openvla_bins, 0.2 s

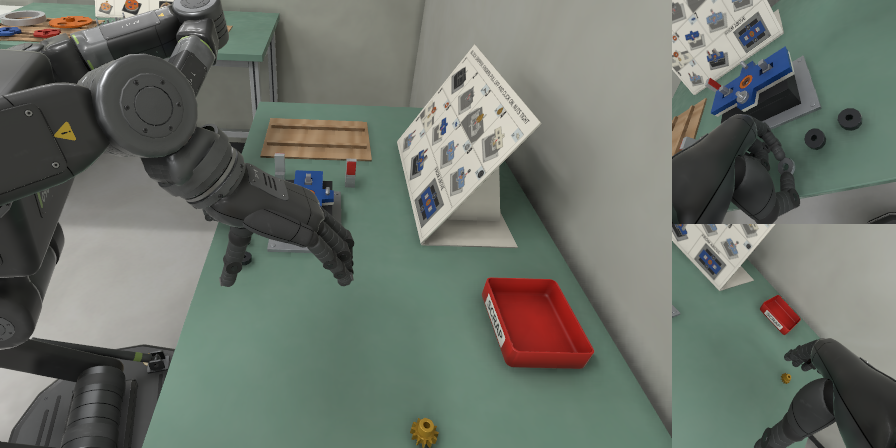R -56 48 472, -4 78 62, 97 -12 22, 96, tips 15 -12 123, 21 106 124, 4 106 125, -13 107 122, -28 104 102. L -207 -6 859, -8 81 58, -96 9 -25, 8, tips 18 -30 107, 18 -62 108, 6 -45 63, -10 -43 56, -22 -42 50. Base. Camera 557, 4 -78 -62

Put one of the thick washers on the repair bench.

128 128 128 128 128 128 255 128 128 128 128 128 128 128 128 128 128 128 128 128 128 128 127 137 135 128 127 128 0 128 128 129 128 127 129 128 128 128 128 128 128 128 128 128 128 128 128
